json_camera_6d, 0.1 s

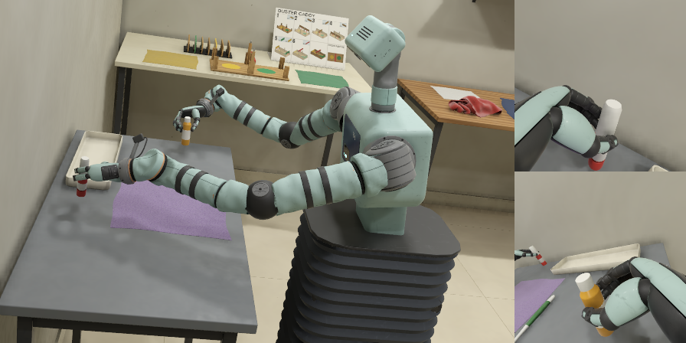R -227 -140 2119, 0 75 -67, -98 -12 -14, 20, tips 13 23 104, 17 56 105, 3 56 105. L -439 1 1667, -70 4 71, 70 -17 69, 18, tips 13 -24 104, 18 -54 105, 3 -55 105. Base. Camera 811, 16 -91 -38
{"right": {"position": [-0.227, -0.140, 2.119], "rotation": [0.178, -0.656, -0.734, -0.984, -0.117, -0.135], "gripper": 0.020, "thumb": [0.013, 0.023, 0.104], "index": [0.017, 0.056, 0.105], "middle": [0.003, 0.056, 0.105]}, "left": {"position": [-0.439, 0.001, 1.667], "rotation": [-0.150, -0.984, -0.095, 0.699, -0.174, 0.693], "gripper": 0.018, "thumb": [0.013, -0.024, 0.104], "index": [0.018, -0.054, 0.105], "middle": [0.003, -0.055, 0.105]}, "base": [0.000, 0.000, 0.000]}

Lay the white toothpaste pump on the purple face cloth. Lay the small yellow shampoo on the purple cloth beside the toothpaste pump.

{"right": {"position": [-0.227, -0.139, 2.114], "rotation": [0.181, -0.636, -0.751, -0.983, -0.119, -0.136], "gripper": 0.006, "thumb": [0.014, 0.035, 0.101], "index": [0.017, 0.047, 0.102], "middle": [0.003, 0.052, 0.103]}, "left": {"position": [-0.439, 0.000, 1.667], "rotation": [-0.150, -0.984, -0.094, 0.700, -0.173, 0.693], "gripper": 0.002, "thumb": [0.014, -0.033, 0.102], "index": [0.017, -0.048, 0.103], "middle": [0.003, -0.052, 0.104]}, "base": [0.000, 0.000, 0.000]}
